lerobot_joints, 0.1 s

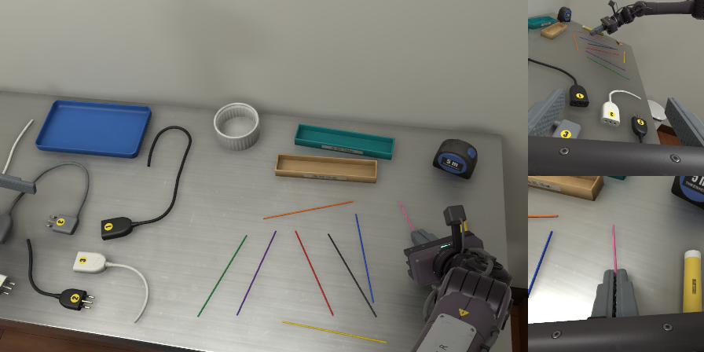R joints 59 83 -85 63 -23 37 -117, 543 -593 15, 67 32 -67, 44 -90 0, 1. L joints 40 63 -57 101 -36 50 -121, 448 93 117, -5 -99 -13, -95 1 31, 110. Torso joints 652. Camera 63 -484 916, 53 17 -83, 18 -98 -8
{"right_j1.pos": 59.3, "right_j2.pos": 82.9, "right_j3.pos": -84.8, "right_j4.pos": 63.0, "right_j5.pos": -23.2, "right_j6.pos": 37.3, "right_j7.pos": -116.8, "right_grip.pos": 1, "left_j1.pos": 39.9, "left_j2.pos": 62.7, "left_j3.pos": -56.5, "left_j4.pos": 101.2, "left_j5.pos": -36.4, "left_j6.pos": 49.6, "left_j7.pos": -121.3, "left_grip.pos": 100, "t1.pos": 652.2}

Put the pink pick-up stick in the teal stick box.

{"right_j1.pos": 59.5, "right_j2.pos": 82.9, "right_j3.pos": -84.7, "right_j4.pos": 63.1, "right_j5.pos": -23.5, "right_j6.pos": 37.1, "right_j7.pos": -116.9, "right_grip.pos": 0, "left_j1.pos": 39.9, "left_j2.pos": 62.7, "left_j3.pos": -56.5, "left_j4.pos": 101.2, "left_j5.pos": -36.4, "left_j6.pos": 49.6, "left_j7.pos": -121.3, "left_grip.pos": 100, "t1.pos": 652.1}
